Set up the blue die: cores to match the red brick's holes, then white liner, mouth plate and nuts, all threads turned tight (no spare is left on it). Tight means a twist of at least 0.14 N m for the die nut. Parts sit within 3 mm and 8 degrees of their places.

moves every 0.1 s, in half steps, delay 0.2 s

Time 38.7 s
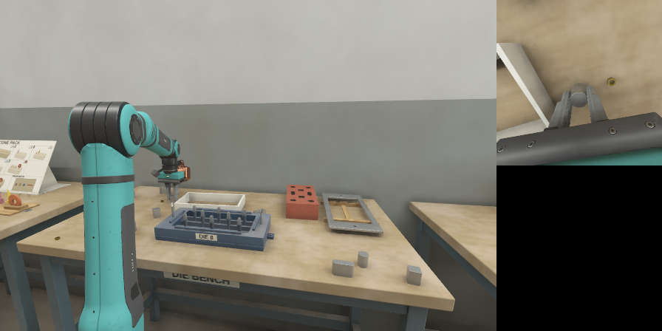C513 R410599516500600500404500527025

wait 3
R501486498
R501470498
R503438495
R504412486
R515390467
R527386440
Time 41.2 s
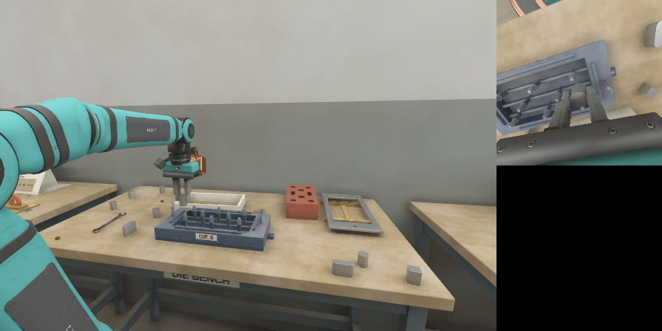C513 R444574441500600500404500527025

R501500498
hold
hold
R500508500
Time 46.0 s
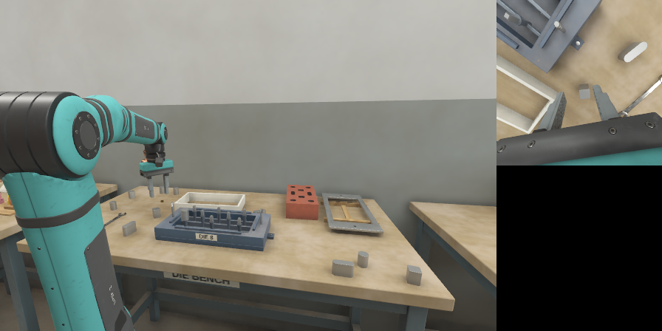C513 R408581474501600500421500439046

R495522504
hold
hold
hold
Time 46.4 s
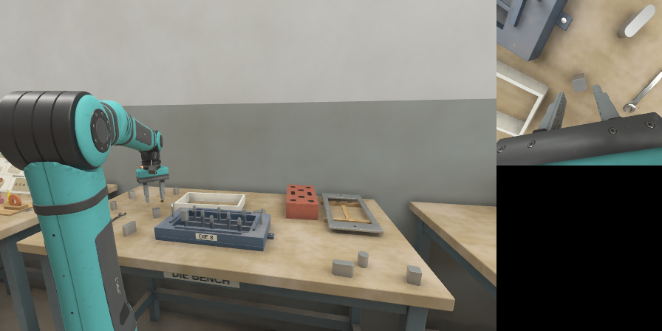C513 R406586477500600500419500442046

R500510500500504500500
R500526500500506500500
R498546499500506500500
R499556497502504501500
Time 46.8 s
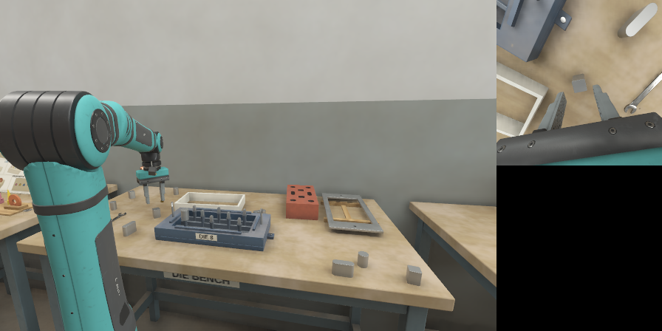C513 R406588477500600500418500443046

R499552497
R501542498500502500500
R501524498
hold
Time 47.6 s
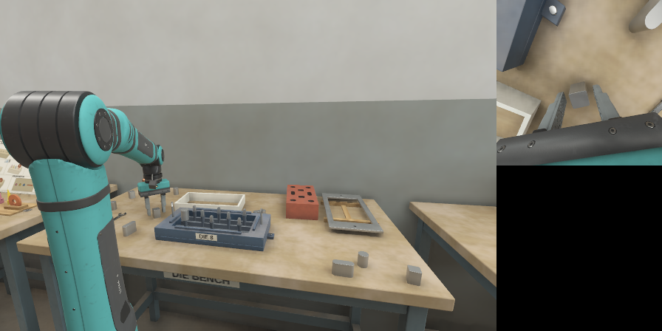C513 R405599477500600500417500445040

hold
hold
hold
R499484497
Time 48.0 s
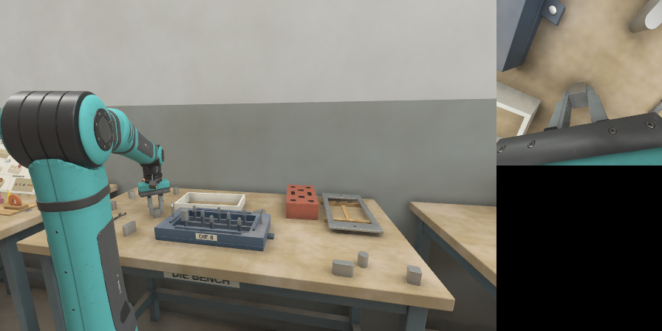C513 R406599477500600500417500445026

R501468498
R505434496500502500500
R513408492500506500500
R534388477500514500500
R560386462500526500500
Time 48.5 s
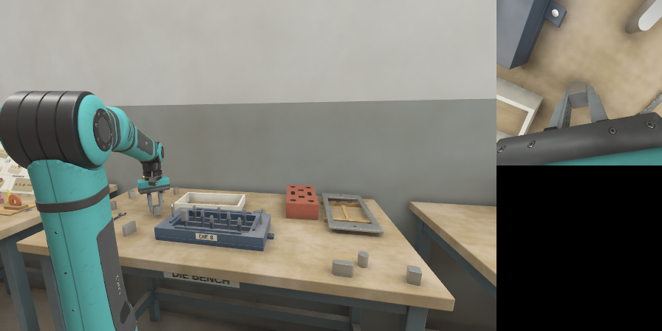C513 R406592477500600500416500445026

R590410445500538500500
R610440433500548500500
R624470426500552500500
R629488421501554498500
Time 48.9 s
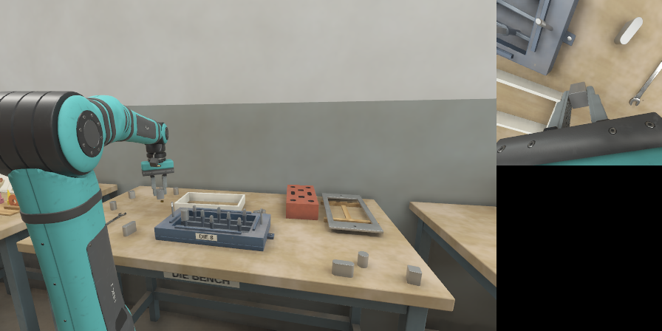C513 R417575470499600500408499460026

R631498421499556498500
R628502422498556498500
R619504429498552498500
R604506437500544498500
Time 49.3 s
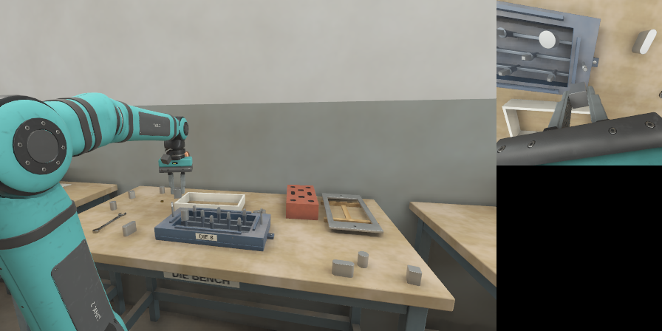C513 R439572457499600501400499493026

R576510454500532496500
R549512468500520498500
R524510484498510498500
hold
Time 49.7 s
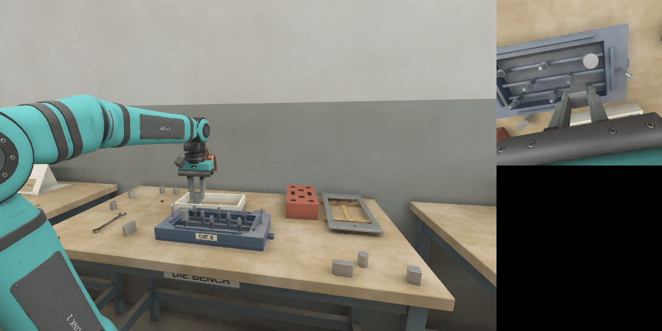C513 R456574447499600501402499518026

R502500498
hold
hold
hold
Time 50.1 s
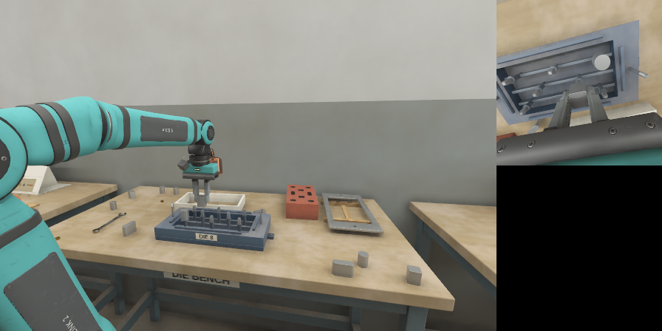C513 R458575446500600500402500521026

hold
R498498498
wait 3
R500506498
R500514498
R500522498
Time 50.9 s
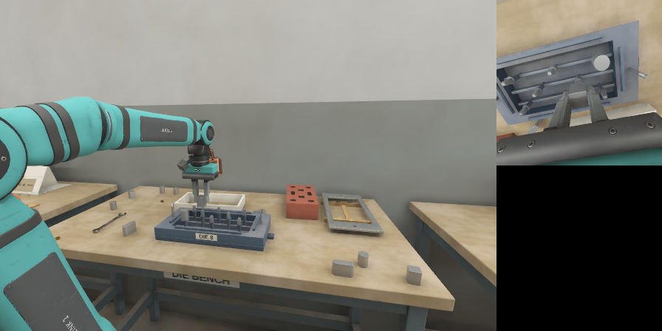C513 R458576446499600500402500521026

R500526498
R500528498
R500528498
R500526498
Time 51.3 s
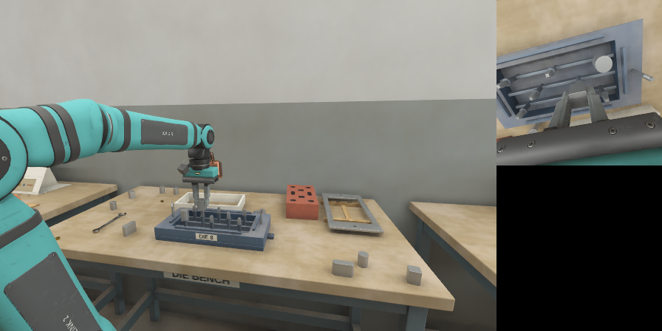C513 R458580446499600500402500521026

R500522498
R500512498
hold
hold
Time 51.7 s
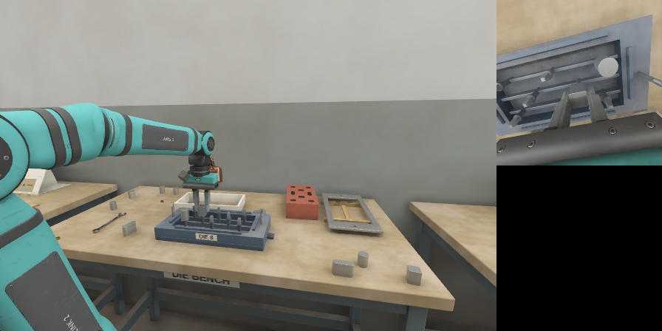C513 R458585446499600500402500521026

R500502498500500500510
R500502498500500500509
hold
hold
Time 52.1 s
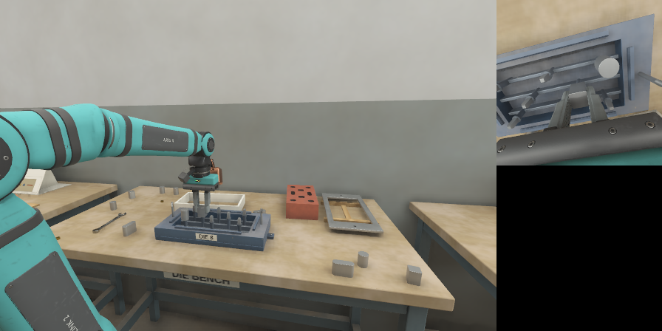C513 R458585446500600500402500521036

R500490498
R500478498
R498462502
R494448510500496500500
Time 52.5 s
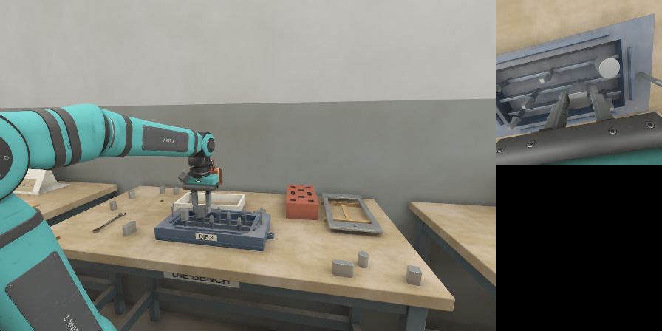C513 R458584446500600500402500521035

R482452530500490500500
R469468558500482500500
R453488586500474500503
R441496611500468500500
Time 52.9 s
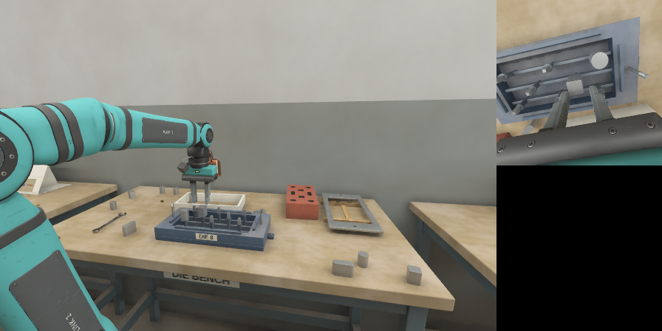C513 R456576451500600500401500516035

R432498623500462500500
R428498629502460500500
R429498630502460502500
R428498632502460502500
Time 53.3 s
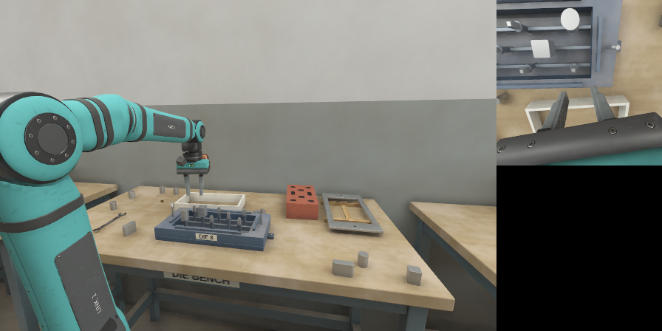C513 R445576471501600499400501494038

R428500632502460502503
R429500633502460500500
R429498631502460500500
R430498631500460500500
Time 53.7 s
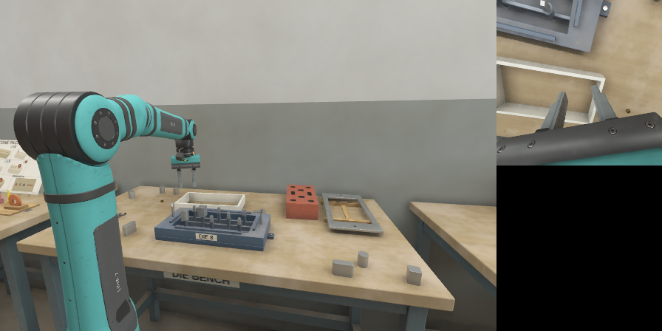C513 R432576495500600500405500470041

R428498631501460503503
R430498633501460503500
R430502631502460501500
R431506631502462501500
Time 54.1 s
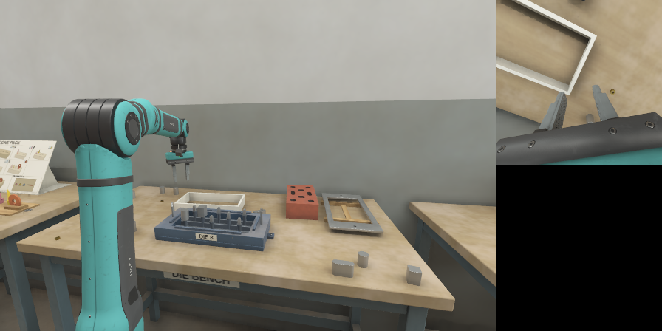C513 R418576522500600500416500445044

R436522619502464501500
R446540603502468501500
R462550573501478501500
R479546541501488501500
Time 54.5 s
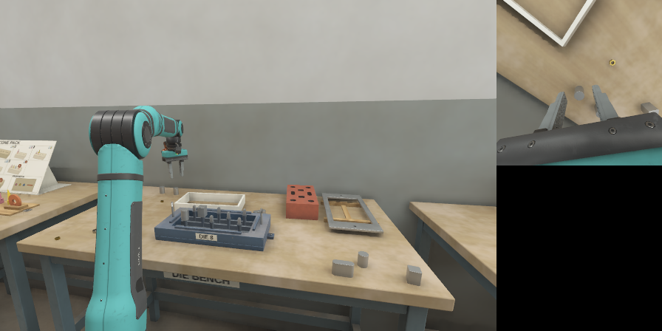C513 R407581542500600500430500428044

R493532515
hold
hold
R501498499500500500500
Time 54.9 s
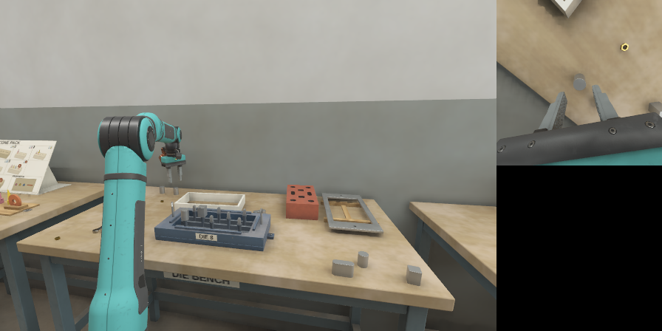C513 R405586546500600500433500426044

hold
hold
R502510496
R502524496
R502544496
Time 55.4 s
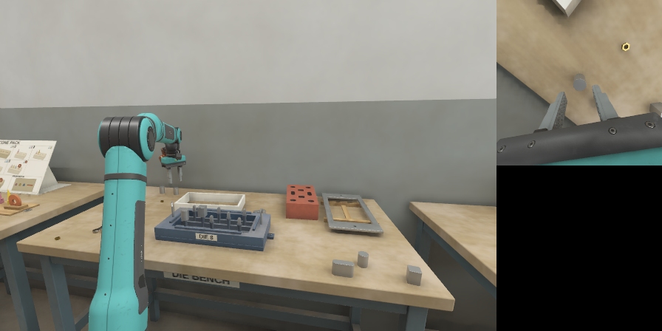C513 R405587546500600500433500426044

R503554497
R502552496
R503540497
R500522497
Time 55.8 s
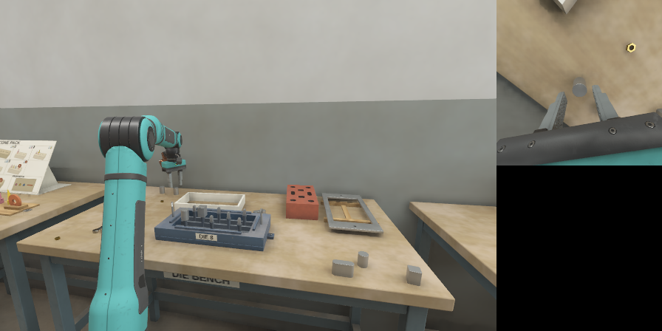C513 R405596546500600500433500426044

hold
hold
R502496496500500500460
R503496497500500500460
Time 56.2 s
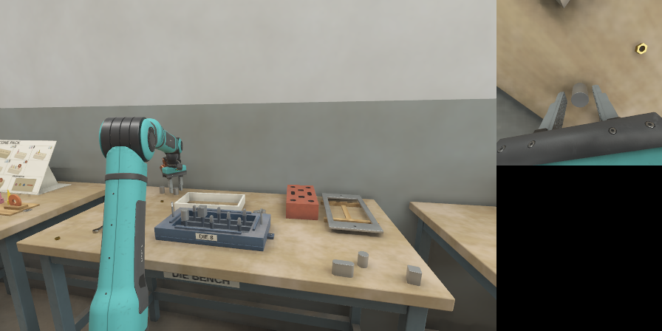C513 R405599546500600500433500426044

R501496499500500500471
hold
hold
hold
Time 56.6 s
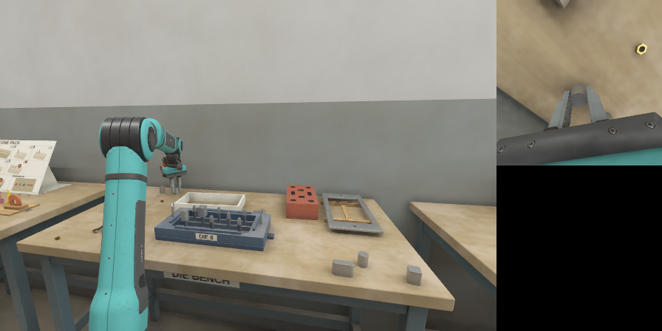C513 R405599546500600500433500426025

hold
hold
R502496496
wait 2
R503496497
hold
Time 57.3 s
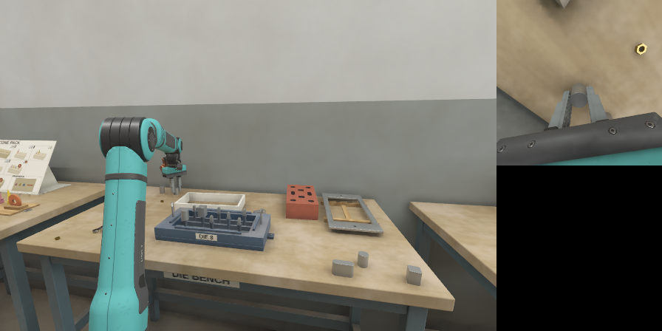C513 R405599546500600500433500426025

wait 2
R501484499
R500468497
R503438494
R509412489
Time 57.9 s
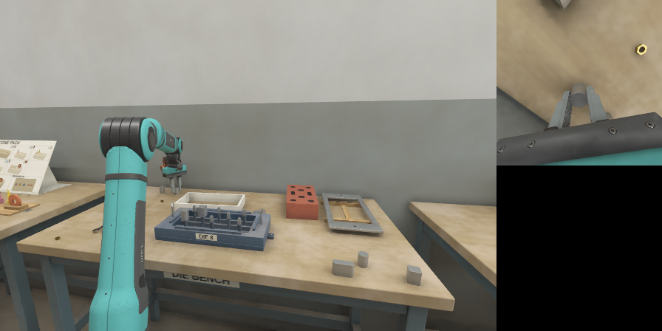C513 R405598546500600500433500426025

R524392473
R540388455
R563406429
R579432412
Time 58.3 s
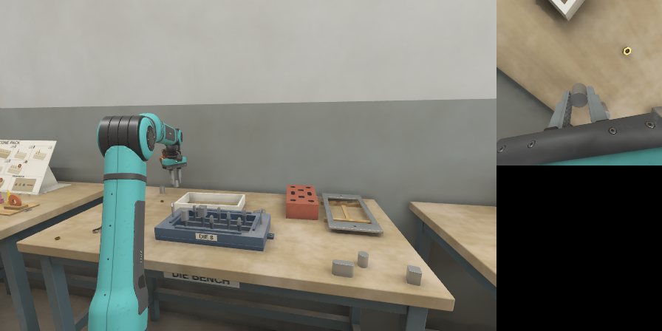C513 R409581542500600500433500426025

R592464400
R595482394
R597494393
R597496393
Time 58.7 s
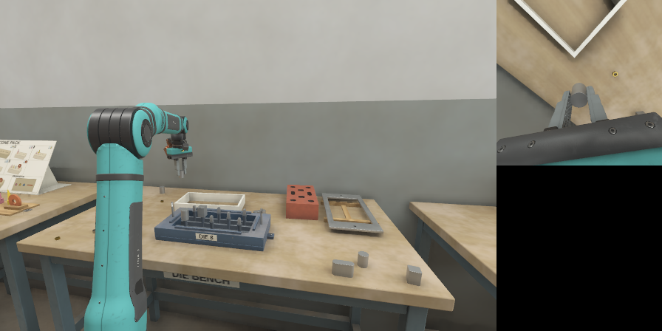C513 R421573528500600500433500426025

R597498393
R597498393
R597498392
R597496393
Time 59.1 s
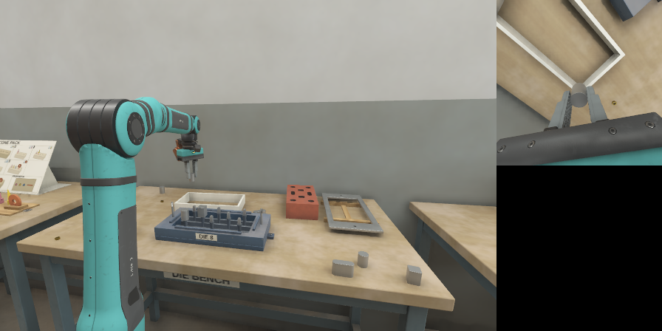C513 R438572509499600500433500426025

R597496392
R597498392
R597498392
R597498392
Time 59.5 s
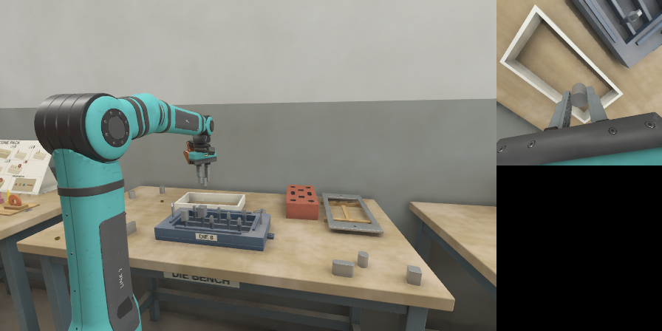C513 R455572491499600500433500426025

R597498393
R597498392
R597498392
R595498394
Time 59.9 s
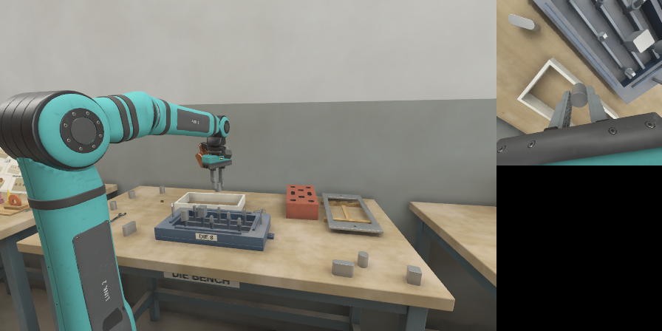C513 R473572472499600500433500426025

R588502403
R576506414
R555510439
R534510460
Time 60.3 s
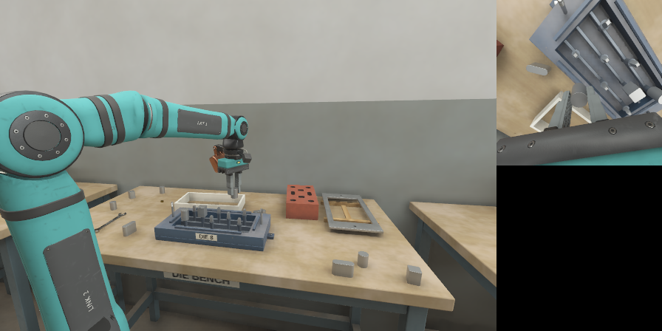C513 R490573452499600501433500426025

R516508482
R506504492
hold
hold
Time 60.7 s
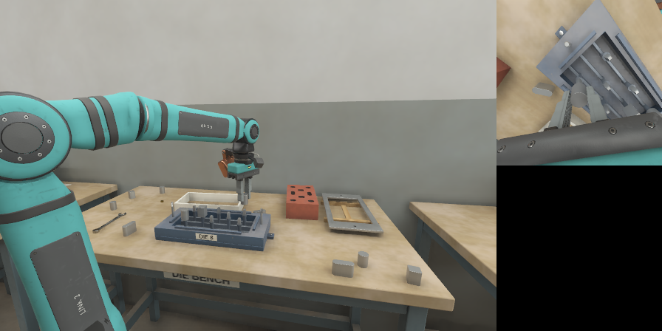C513 R495575447500600500433500426025

R499496499
hold
hold
hold
R497498500
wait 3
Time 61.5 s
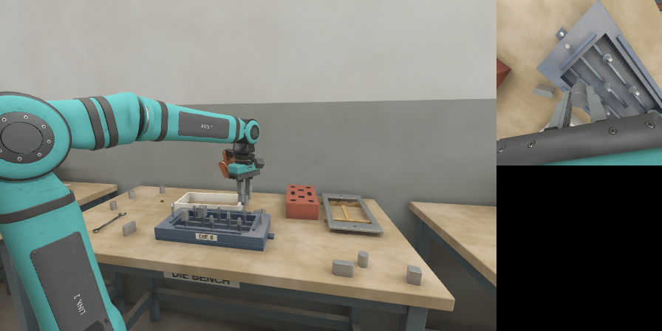C513 R495575447500600500433500426025

R497506497
R499518496
R499526496
R499526499501504499500
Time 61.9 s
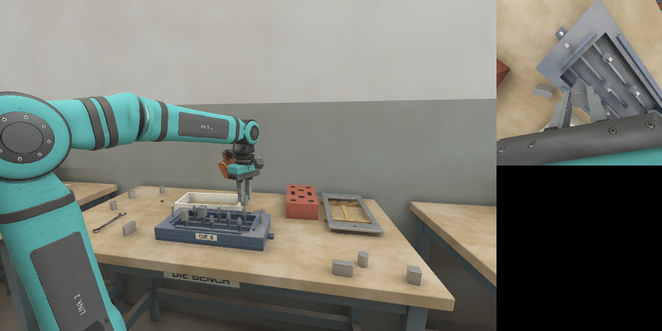C513 R495577447500600500433500426025

R499518499500526500500
R499508499500552500500
R500504497500576500500
R500502497500590500500
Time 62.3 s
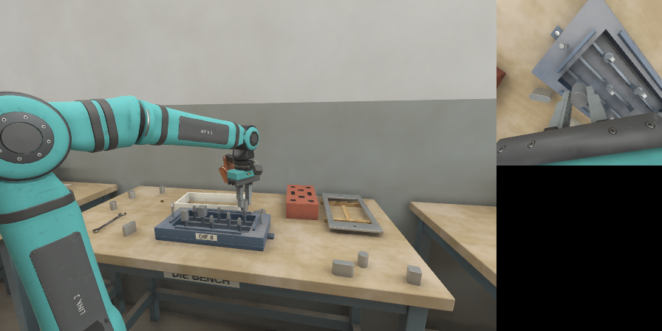C513 R494580447500600500423500436025

R499500497500596500500
R499500497500600500500
R501502498501600498500
R500502500500600498500
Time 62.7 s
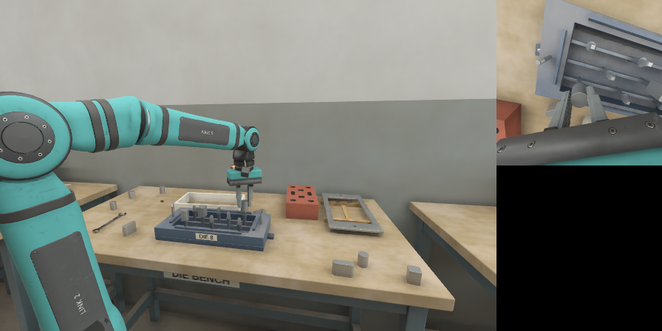C513 R495581447499600500400499494025

R500502498500600498500
R500504498500596500500
R499510498500574500500
R501516497500544500500
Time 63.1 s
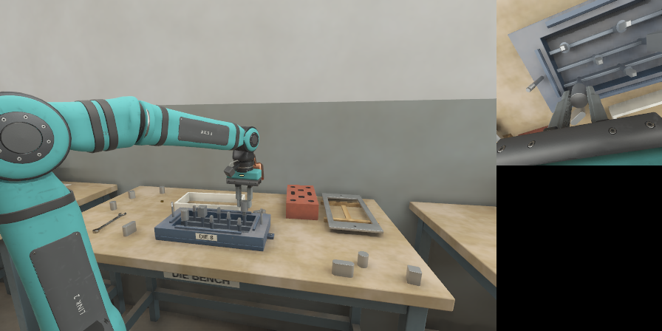C513 R494581447500600501410499544025

R501522497499512498500
R500528497499492498500
R500526497499488498500
R500512497500492500500
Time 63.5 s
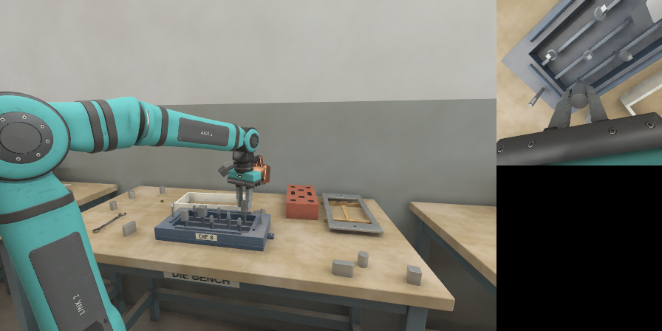C513 R494584447500600500417500556025

hold
hold
hold
R501500497500500500510
hold
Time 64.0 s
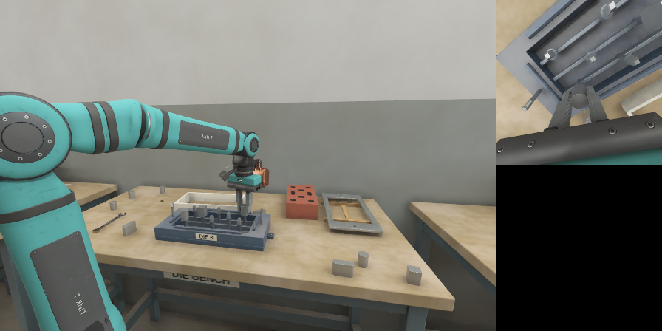C513 R494585447500600501416500555025

hold
hold
R497492499
R497480499
R500464500
